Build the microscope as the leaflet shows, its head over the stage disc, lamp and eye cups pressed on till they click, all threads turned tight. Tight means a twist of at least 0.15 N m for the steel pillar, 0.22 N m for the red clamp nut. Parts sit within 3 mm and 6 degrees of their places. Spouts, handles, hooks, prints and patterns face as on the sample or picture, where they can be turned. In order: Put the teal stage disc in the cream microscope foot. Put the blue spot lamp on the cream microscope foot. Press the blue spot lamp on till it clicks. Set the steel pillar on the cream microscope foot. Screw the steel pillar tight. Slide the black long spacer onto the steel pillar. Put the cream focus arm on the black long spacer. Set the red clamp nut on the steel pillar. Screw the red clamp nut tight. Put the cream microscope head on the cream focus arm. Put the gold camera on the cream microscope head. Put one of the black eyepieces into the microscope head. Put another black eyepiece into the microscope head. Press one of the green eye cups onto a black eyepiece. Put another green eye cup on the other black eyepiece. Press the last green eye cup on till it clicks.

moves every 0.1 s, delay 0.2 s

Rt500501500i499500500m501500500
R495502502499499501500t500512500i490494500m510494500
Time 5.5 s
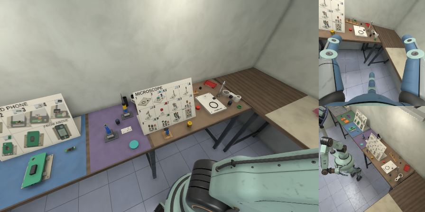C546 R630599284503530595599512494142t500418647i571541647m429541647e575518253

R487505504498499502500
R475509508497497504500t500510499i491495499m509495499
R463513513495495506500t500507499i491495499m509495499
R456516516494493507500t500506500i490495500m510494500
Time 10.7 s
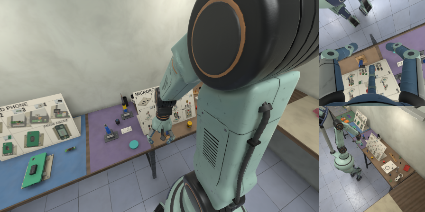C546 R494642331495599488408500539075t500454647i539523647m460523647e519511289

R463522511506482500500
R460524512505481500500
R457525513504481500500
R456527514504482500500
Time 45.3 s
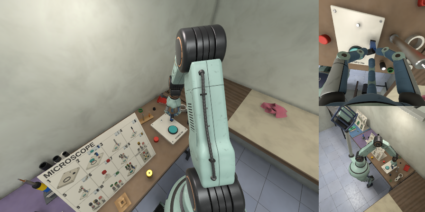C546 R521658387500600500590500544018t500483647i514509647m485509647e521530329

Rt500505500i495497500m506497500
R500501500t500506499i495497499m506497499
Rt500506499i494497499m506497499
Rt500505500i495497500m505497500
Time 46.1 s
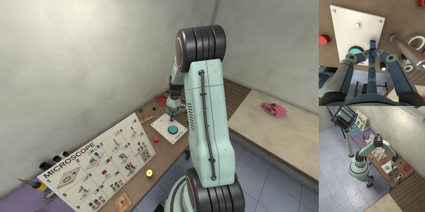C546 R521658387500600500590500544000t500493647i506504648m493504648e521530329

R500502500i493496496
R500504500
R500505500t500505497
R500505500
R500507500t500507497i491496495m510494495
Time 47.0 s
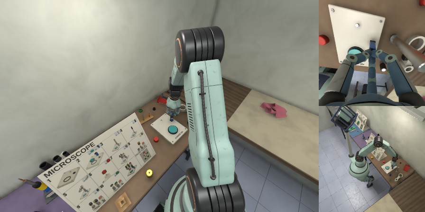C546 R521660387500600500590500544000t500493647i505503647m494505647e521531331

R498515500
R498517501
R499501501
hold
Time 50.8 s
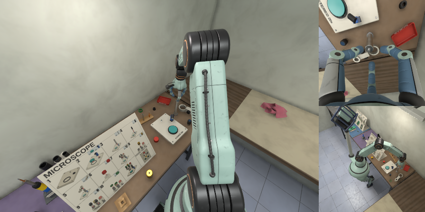C546 R530639408500600500500500600046t500469646i527515646m473515646e527533333

R501512493t500505500i496498500m504498500
R501520495
R500524498t500505500
R500521500t500501500
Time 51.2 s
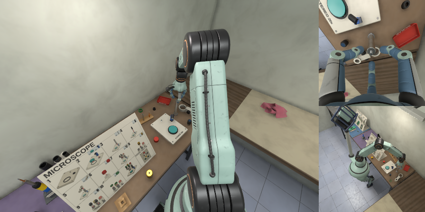C546 R530644406500600500500500600040t500472646i524514646m475514646e527534334

R500515500t500505499i493496498m507496498
R500508499t500504500i497498500m504498500
R500503500500501500500t500504501i497498501
R500500500500500500500t500503500i498499501m502499501
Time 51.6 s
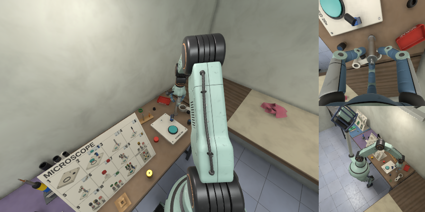C546 R530651406500600500500500600029t500477646i519511645m480511645e527537337

Rt500505500i497498500m503498500
Rt500505500i496498500m503498500
Rt500504500i496498500m504498500
Rt500501500i499500500m500499500
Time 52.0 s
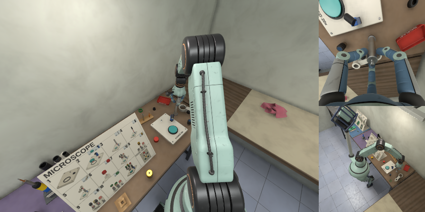C546 R530651406500600500500500600022t500482647i517510647m483510646e527537337

Rt500506497i492495496m508495496
Rt500512494i485491491m515491492
Rt500516491i480488487m520489488
R500498500t500515492i481489489
R500491500m518490489
R499482500
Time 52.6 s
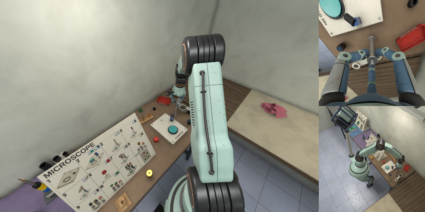C546 R530651406500600500500500600019t500484646i516509646m484509646e527537336

R497473498500497500500
R495466496500492500500
R494468495500487500500
R492475495500484499500
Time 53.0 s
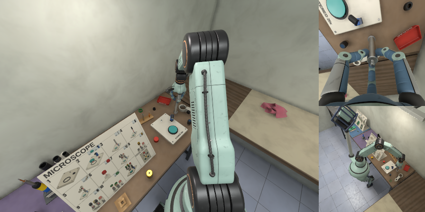C546 R529639405500600500492500600019t500484646i516509646m484509646e526532332

R491479494500482499500
R490478493500482500500
R489478492500482500500
R488479492500482500500
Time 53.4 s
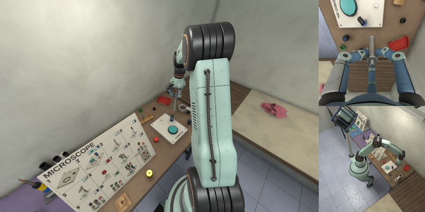C546 R525630402500600500466500594019t500484646i516509646m484509646e525527326

R488482491499482500500
R488485492499482500500
R488489492500482500500
R488491492500482500500
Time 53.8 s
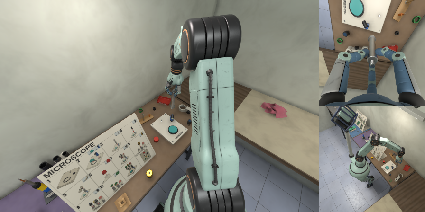C546 R520623399500600499445501583019t500484646i516509646m484509646e523524321

R488495491500483500500
R487499491500482500500
R486502490500482500500
R486504490500482500500
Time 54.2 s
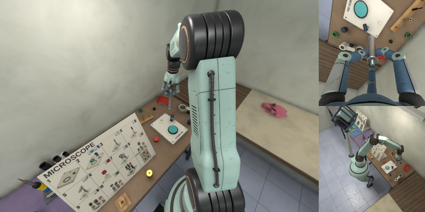C546 R515622395500600500425500566019t500484646i516509646m484509646e521522317

R486507490500482500500
R486510490500482500500
R487512490500483500500
R487513491500483500500
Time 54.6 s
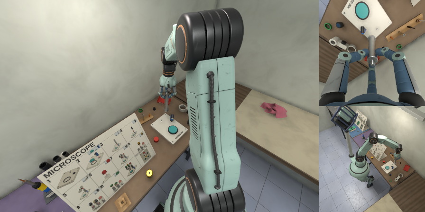C546 R509625391500600500410500543019t500484646i516509646m484509646e519521316

R488515492500483500500
R490516492500484500500
R492519494500487500500
R494521496500491500500
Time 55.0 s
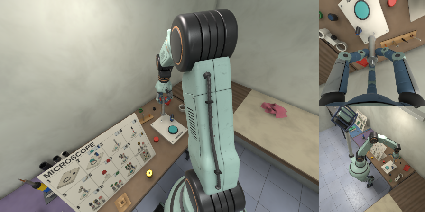C546 R504632388500600500402500519019t500484646i516509646m484509646e517522316

R497519498
R499513499500499500500
R500507499
hold
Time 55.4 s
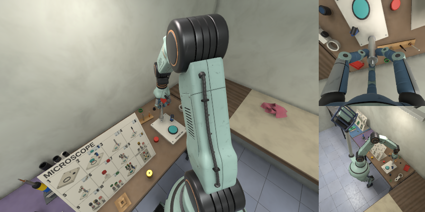C546 R502640386500600500401500511019t500484646i516509646m484509646e515524319

hold
hold
hold
R501499500
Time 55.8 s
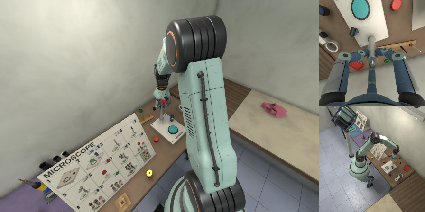C546 R502641386500600500401500511019t500484646i516509646m484509646e515524320

R502501501
R502503501499500500500
R502504500499500501500
R502504500499499501500
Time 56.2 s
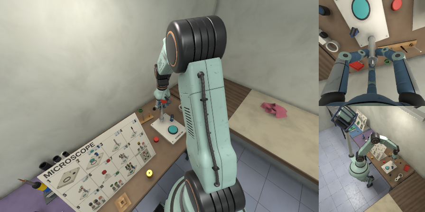C546 R503641387500600499401500511019t500484646i516509646m484509646e515525320

R502504500
R501504500
R500504500
R500504500
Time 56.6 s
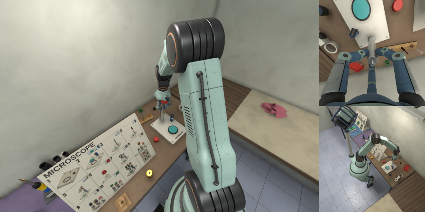C546 R503644387499600498401499510019t500484646i516509646m484509646e515526322

R500504500
R500504500t500514493i481490488m518490489
R500499500
hold
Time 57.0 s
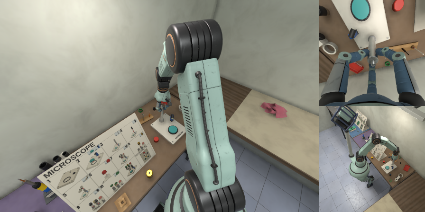C546 R503645387499600498401499510018t500484646i516509646m485509645e515527323

hold
hold
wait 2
R500499501501513500500
R500499501502527499500t500512494i481490489m517490490
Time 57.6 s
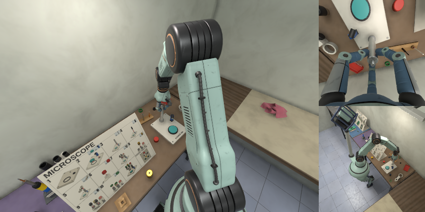C546 R503645386499600498401500510019t500484646i516509646m485510645e515526323

R500499500501538499500i482491490m516490491
R500499501500546500500t500511495i482492490m515490491
R500499501500551501500
R500499501500551501500t500511495i482493491m514490492
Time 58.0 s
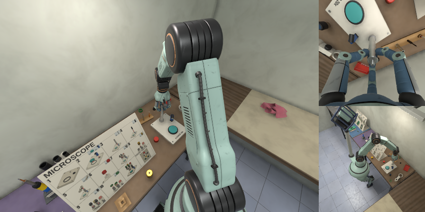C546 R503645386500600499419501559019t500484646i517508646m485510645e515526322

R500499501500551501500
R500499501500551500500
R501499501500551500500
R501499502500551500500
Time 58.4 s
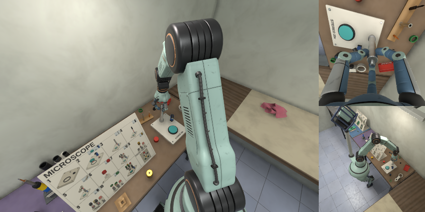C546 R503645386500600500481500598019t500483646i516508646m485509645e515526322

R501499502500551501500
R501499501500551501500i482494491m513492492
R501499501500552500500
R501499501500551500500
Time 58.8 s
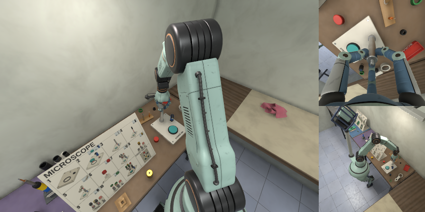C546 R503645386500600499553501585019t500483646i516508646m485509645e515526322

R501499501500551500500
R502499501500551500500
R502499501500551500500
R502499501500551500500
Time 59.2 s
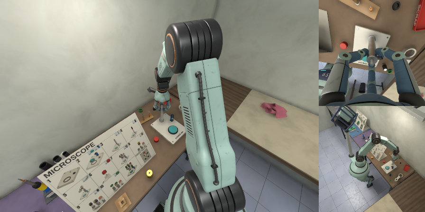C546 R503645387500600499594500534019t500483646i516508646m484508646e515526322

R502499500500551500500
R502499500500551500500i485494492
R501499500500551500500
R501499500500549500500
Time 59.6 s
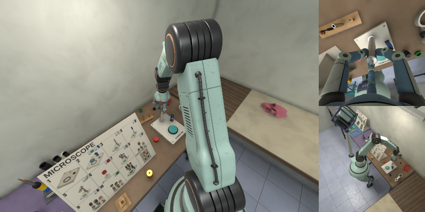C546 R503645387500600499592500460019t500483646i515508646m484508646e515526322

R502499500500543500500
R501500500500533500500t500509496i488495494m512494494
R501500500500518500500t500503498i496498498m504498498
Rt500499500i501500500m499500500
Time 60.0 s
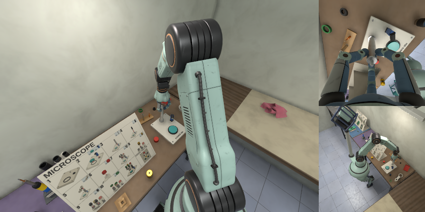C546 R503645387500600500547500412019t500483646i515509646m483508646e515526322

Rt500497500i503501500m498501500
R501500500500497500500t500496500i503502500m498502500
R500500500500486500500
R500500500500474500500i501501500m499501500
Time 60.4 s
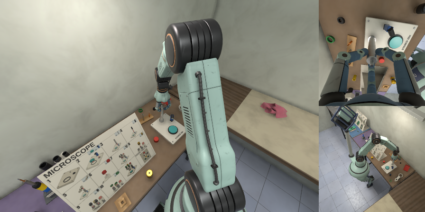C546 R503645387500600500539500408024t500481646i517510646m481509646e515526322

R500500500500462500500t500499500
R500500500500453500500t500499500i501500500m501500500
R500500500500449500500t500499500m500501500
R500500500501448499500t500499500i502501500
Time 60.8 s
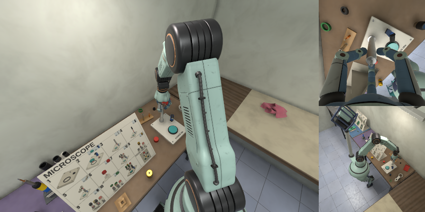C546 R503645387500600500575500433028t500478646i518511646m480511646e515526322

R500500500501449499500
R500500500500449500500i501501500
R500500500500448500500i500500501
R500500500500449500500i500500501
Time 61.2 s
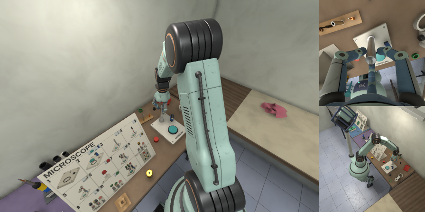C546 R503645387500600500600500504030t500477646i520511646m480512646e515526322

R500500500500448499500
R500500500500449499500
R500500500500448500500
R500500500500449500500
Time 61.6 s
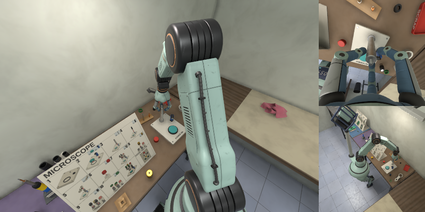C546 R503645387500600500569500572030t500477646i520512647m480512646e515526322

R500500500500448500500
R500500500500448500500
R500500500500448499500
R500500500501449499500
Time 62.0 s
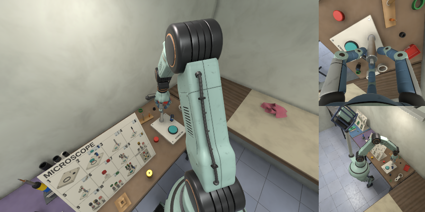C546 R503645387500600500499500600030t500477646i520512647m480512646e515526322

R500500500501449500500
R500500500500449500500
R500500500500448499500
R500500500500448499500
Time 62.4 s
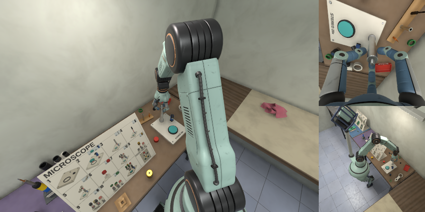C546 R503645387500600500424500565030t500477646i520512647m480512646e515526322

R500500500500449500500
R500500500500448500500
R500500500500448499500
R500500500501449499500
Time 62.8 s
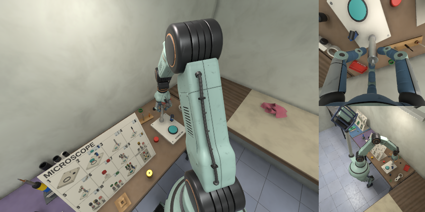C546 R503645387500600500400500503030t500477646i520512647m480512646e515526322

R500500500501448500500
R500500500500448500500
R500500500500449499500
R500500500500449499500t500504501i495497500m503498501
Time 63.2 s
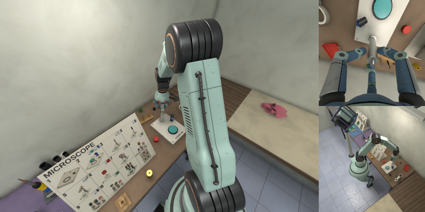C546 R503645387500600500426500432030t500477646i520512647m480512646e515526322

R500500500500457500500
R500500500500467500500t500505500i495497500m504498500
R500500500501482500500t500506500i495497500m501499500
Rt500506499i499499499m501500499
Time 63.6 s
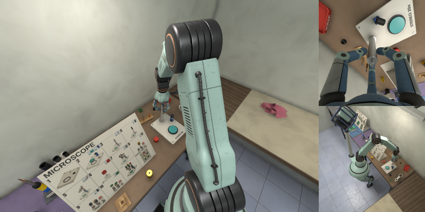C546 R503645387500600499490499400023t500481647i516509647m481510647e515526322

R500500500500500500500t500503499i496498498m505498498
Rt500507496i490494494m512494494
R500500499500501500500t500511494i484491491m518491491
Rt500513493i482490490m519490490
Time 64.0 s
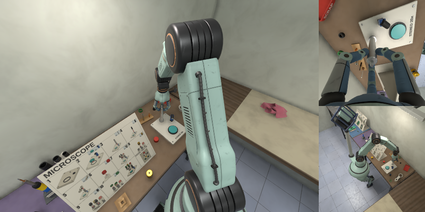C546 R503646387500600500495500400020t500483647i515509647m482510647e515526322

Rm518491491
R500499500
R500499500500502500500
R500499500500513500500
R500499500500526500500
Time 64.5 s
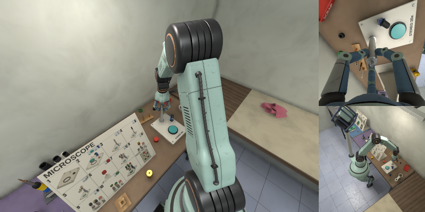C546 R503646387500600500494500400019t500484646i515508646m483509646e515526322

R500499500500539500500
R500499500500547501500
R500499500500550501500
R500499500499551501500t500512494i482493490m516490491
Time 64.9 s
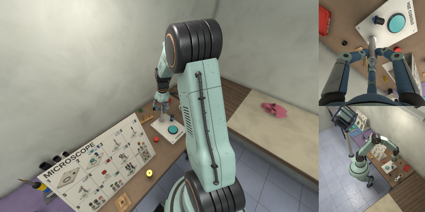C546 R503646387500600500452500412019t500484646i515508646m484510646e515526322

R500499500499552500500
R500499501500552500500
R499499501500552500500
R500499501500551501500
